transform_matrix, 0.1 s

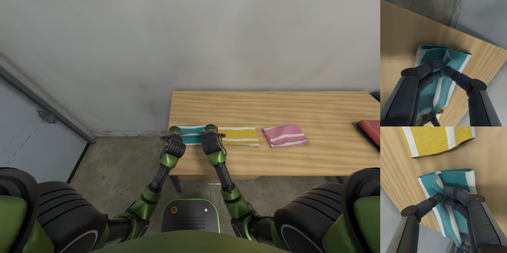R 535 -108 853, 47 0 -88, -87 15 -46, 0, tips 0 -7 143, 12 7 144, -12 7 144. L 521 80 852, 47 0 -88, 87 18 46, 0, tips 0 8 143, 12 -8 144, -12 -8 145. Base. Head 0 54. Camera 104 0 1534, 58 0 -81, 0 -100 0
right matrix: -0.131 -0.874 0.468 0.535 -0.989 0.150 0.003 -0.108 -0.073 -0.462 -0.884 0.853; gripper: 0.000; thumb: 0.000 -0.007 0.143; index: 0.012 0.007 0.144; middle: -0.012 0.007 0.144
left matrix: -0.160 0.869 0.468 0.521 0.983 0.182 -0.002 0.080 -0.087 0.460 -0.884 0.852; gripper: 0.000; thumb: 0.000 0.008 0.143; index: 0.012 -0.008 0.144; middle: -0.012 -0.008 0.145
base: 0.000 0.000 0.000
head: 0.001 0.950

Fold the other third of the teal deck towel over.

right matrix: -0.130 -0.874 0.468 0.528 -0.989 0.149 0.004 -0.108 -0.073 -0.462 -0.884 0.840; thumb: 0.000 0.009 0.134; index: 0.012 -0.004 0.139; middle: -0.012 -0.005 0.138
left matrix: -0.159 0.870 0.467 0.514 0.983 0.182 -0.003 0.080 -0.087 0.459 -0.884 0.841; thumb: 0.000 -0.008 0.134; index: 0.012 0.004 0.139; middle: -0.012 0.005 0.139
head: -0.002 0.950
